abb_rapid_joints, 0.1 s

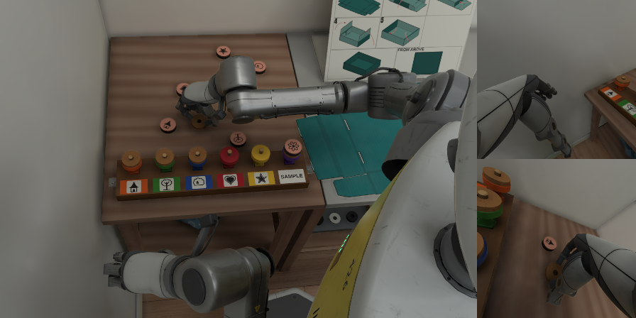R joints 7 46 -29 110 24 -63 38, 551 -357 792, -8 -1 -100, 100 6 -8, 21, tips 15 24 122, 17 74 123, 7 47 73, -11 45 65. L joints 2 7 -56 134 -34 -105 80, 410 46 926, 19 -29 -94, -86 -51 -2, 104, tips 9 10 133, 25 -112 135, 6 -113 135, -11 -113 131. Torso joints 791. Base. Camera 202 209 1718, 19 -48 -86, -88 -47 7
T_ROB_R: MoveAbsJ [6.9,46.2,-29.2,109.6,23.6,-62.9,37.6], vmax, fine, tool0;
T_ROB_R: g_MoveTo 20.7;
T_ROB_R: Set_thumb [15.3,23.9,122.5];
T_ROB_R: Set_index [17.4,74.3,123.1];
T_ROB_R: Set_middle [6.8,47.2,73.1];
T_ROB_R: Set_ring [-10.6,44.6,64.8];
T_ROB_L: MoveAbsJ [1.7,7.0,-56.4,133.6,-33.6,-104.8,79.6], vmax, fine, tool0;
T_ROB_L: g_MoveTo 103.7;
T_ROB_L: Set_thumb [8.8,9.9,133.1];
T_ROB_L: Set_index [24.9,-112.4,134.8];
T_ROB_L: Set_middle [6.5,-112.6,135.3];
T_ROB_L: Set_ring [-11.4,-113.3,131.3];
Set_torso [791.3];
Set_base [0.0,0.0,0.0];

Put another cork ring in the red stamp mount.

T_ROB_R: MoveAbsJ [5.3,47.6,-28.3,115.7,24.1,-66.7,39.5], vmax, fine, tool0;
T_ROB_R: g_MoveTo 5.6;
T_ROB_R: Set_thumb [16.3,32.4,120.5];
T_ROB_R: Set_index [18.1,67.3,121.6];
T_ROB_R: Set_middle [6.8,47.7,70.1];
T_ROB_R: Set_ring [-10.6,45.5,62.3];
